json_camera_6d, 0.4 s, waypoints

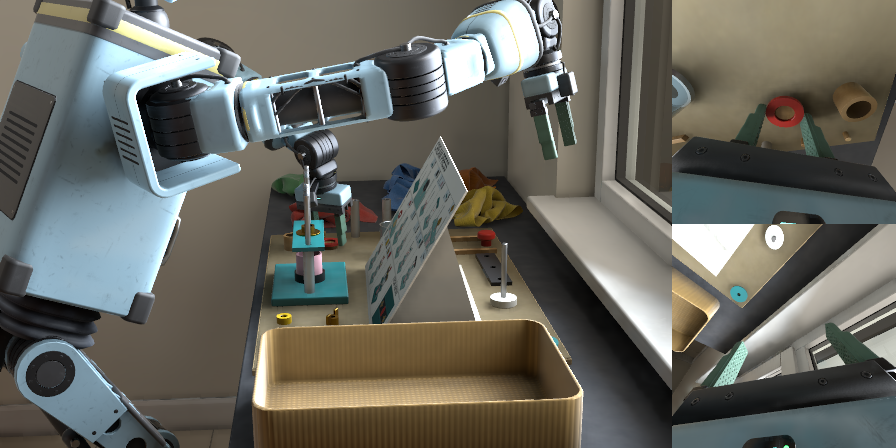R 370 -131 1631, 25 96 15, 46 -26 85, 110. L -14 29 2113, 13 88 45, -88 -11 47, 49. Base. Camera 654, -3 -96 -28
{"right": {"position": [0.370, -0.131, 1.631], "rotation": [-0.850, 0.147, 0.506, 0.461, -0.256, 0.850], "gripper": 0.110}, "left": {"position": [-0.014, 0.029, 2.113], "rotation": [-0.464, 0.455, -0.760, -0.877, -0.110, 0.469], "gripper": 0.049}, "base": [0.000, 0.000, 0.000]}

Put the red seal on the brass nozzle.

{"right": {"position": [0.370, -0.131, 1.631], "rotation": [-0.850, 0.147, 0.506, 0.461, -0.256, 0.850], "gripper": 0.110}, "left": {"position": [-0.029, 0.000, 2.098], "rotation": [-0.463, 0.454, -0.761, -0.877, -0.109, 0.469], "gripper": 0.045}, "base": [0.000, 0.000, 0.000]}
